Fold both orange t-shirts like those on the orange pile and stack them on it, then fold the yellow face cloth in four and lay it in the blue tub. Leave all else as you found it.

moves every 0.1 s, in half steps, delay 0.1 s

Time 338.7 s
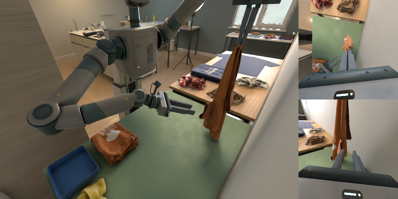C535 R549604378595532505506500400034e407579342 L588534391504599509590500456002e576476470

hold
hold
hold
hold
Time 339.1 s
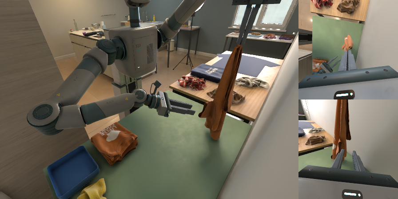C535 R549604378595532505506500400034e407579342 L588534391504599509590500456002e576476470

hold
hold
hold
hold
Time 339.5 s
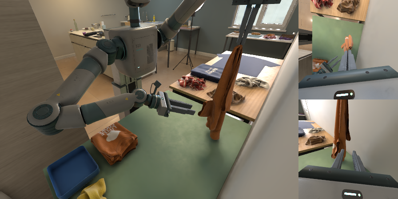C535 R549604378595532505506500400034e407579342 L588534391504599509590500456002e576476470

hold
hold
hold
hold
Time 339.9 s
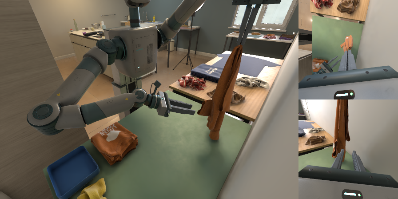C535 R549604378595532505506500400034e407579342 L588534391504599509590500456002e576476470

hold
hold
hold
hold
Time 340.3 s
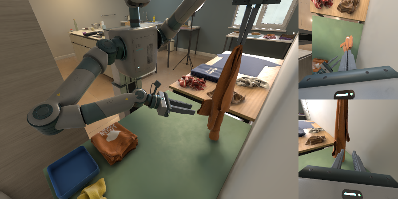C535 R549604378595532505506500400034e407579342 L588534391504599509590500456002e576476470

hold
hold
R514498504500498500497
R531498506500496500500
R553496505500494500500
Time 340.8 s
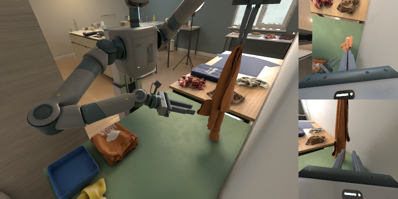C535 R550604378595532506506500400031e407579342 L588534391504599509590500456002e576476470

R570496507500490500500
R579494507500488500500
R584494506500488500500
R584492506500488500500
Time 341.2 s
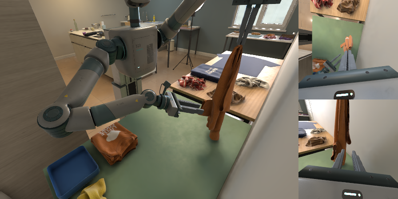C535 R561604379594532511511500401031e417580339 L588534391504599509590500456002e576476470

R582494507500488500500
R573494508500490500500
R560494506498492501500
R537496505
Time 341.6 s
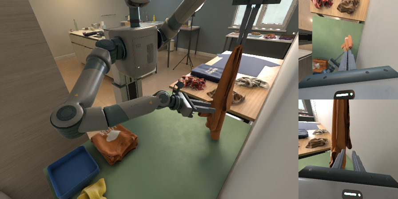C535 R573604379593532517518501402031e430578337 L588534391504599509590500456002e576476470

hold
hold
hold
hold
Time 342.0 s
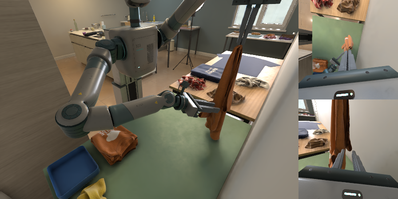C535 R577603379593532518519500402031e435576336 L588534391504599509590500456002e576476470

hold
R503498505
hold
hold
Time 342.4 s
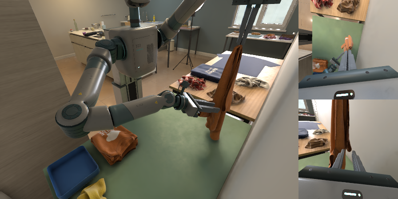C535 R577603379593532518519500402031e435576336 L588534391504599509590500456002e576476470

hold
hold
hold
hold
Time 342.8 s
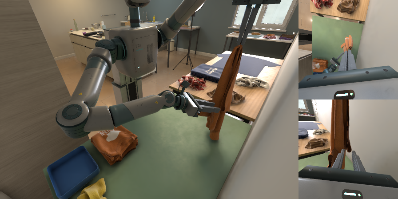C535 R577603379593532518519500402031e436576336 L588534391504599509590500456002e576476470

hold
hold
hold
hold
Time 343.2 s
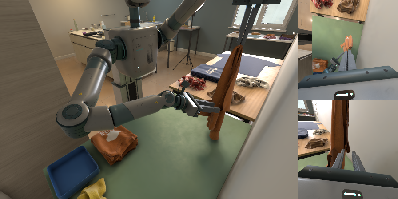C535 R577603379593532518519500402031e436576336 L588534391504599509590500456002e576476470

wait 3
R506500503500500500497
R515504503
R527508503
R534510504
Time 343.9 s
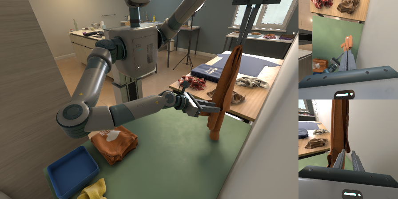C535 R578604379593532518519500402028e436577336 L588534391504599509590500456002e576476470

R540512506
R540512510
R535510510
R529506511
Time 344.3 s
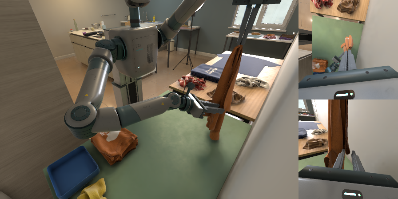C535 R584606380593532518519500402028e442578337 L588534391504599509590500456002e576476470

R518504508
hold
hold
hold
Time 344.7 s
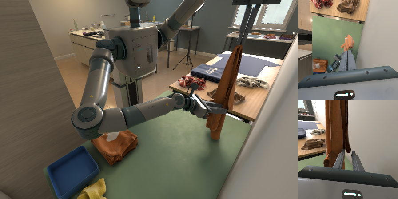C535 R587607381593532518519500402028e446580337 L588534391504599509590500456002e576476470

hold
hold
hold
hold
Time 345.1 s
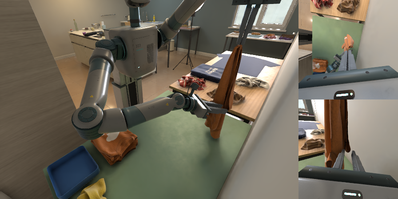C535 R587607381593532518519500402028e446580337 L588534391504599509590500456002e576476470

R499498503500500500486
hold
hold
hold
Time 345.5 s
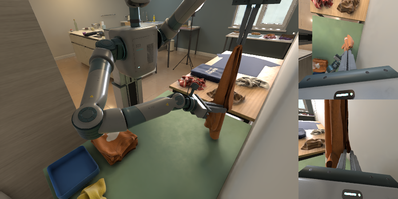C535 R587607381593532518519500402014e446580337 L588534391504599509590500456002e576476470

R502498504500500500486
hold
hold
R499498503
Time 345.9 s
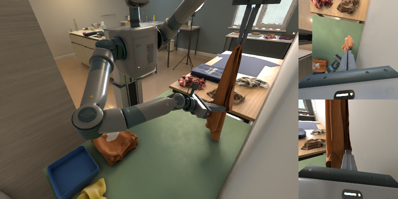C535 R588607381593532518519501402000e446580337 L588534391504599509590500456002e576476470

Re504492498
hold
hold
hold
